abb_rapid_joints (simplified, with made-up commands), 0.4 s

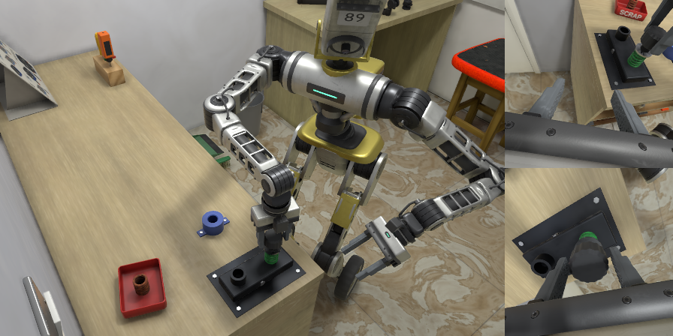R joints 87 -2 -91 67 -92 88 -167, 472 66 121, 0 0 -100, -82 57 0, 59. L joints -17 59 11 125 -104 48 -19, 422 268 125, 63 -51 -58, -63 -78 0, 68. Torso joints 320. Base. Camera 1056 386 961, -62 -41 -67, -56 83 1
T_ROB_R: MoveAbsJ [87.4,-1.6,-91.1,66.6,-91.8,88.0,-166.7], v10, fine, tool0;
T_ROB_R: g_MoveTo 59.5;
T_ROB_L: MoveAbsJ [-17.1,59.0,11.1,125.4,-103.7,47.7,-18.7], v10, fine, tool0;
T_ROB_L: g_MoveTo 68.0;
Set_torso [320.0];
Set_base [0.0,0.0,0.0];

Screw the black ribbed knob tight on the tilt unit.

T_ROB_R: MoveAbsJ [87.4,-1.6,-91.0,66.6,-91.9,88.0,-163.3], v10, fine, tool0;
T_ROB_R: g_MoveTo 37.3;
